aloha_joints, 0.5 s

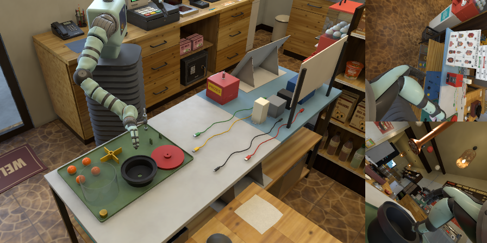R joints -21 59 2 77 -19 -69 139, 246 -796 121, 20 -74 -64, 14 -62 77, 55, tips 12 5 105, 20 73 106, 5 73 106. L joints -38 71 50 138 132 -68 136, 298 299 374, 36 -93 -8, -39 -23 89, 81, tips 13 10 103, 18 -89 104, 3 -90 105. Torso joints 342. Base. Camera 473 -1816 1063, -2 79 -62, 100 2 1
[-0.661, 1.240, 0.870, 2.400, 2.312, -1.181, 2.376, 1.00, 0.013, 0.010, 0.103, 0.018, -0.089, 0.104, 0.003, -0.090, 0.105, -0.364, 1.030, 0.038, 1.352, -0.335, -1.197, 2.422, 0.69, 0.012, 0.005, 0.105, 0.020, 0.073, 0.106, 0.005, 0.073, 0.106, 0.342, 0.000, 0.000, 0.000]

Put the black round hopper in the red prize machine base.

[-0.660, 1.240, 0.867, 2.400, 2.310, -1.180, 2.375, 1.00, 0.013, 0.010, 0.103, 0.018, -0.089, 0.104, 0.003, -0.089, 0.105, -0.334, 1.017, 0.004, 1.301, -0.364, -1.187, 2.439, 0.69, 0.012, 0.005, 0.105, 0.020, 0.073, 0.106, 0.005, 0.074, 0.106, 0.343, 0.000, 0.000, 0.000]
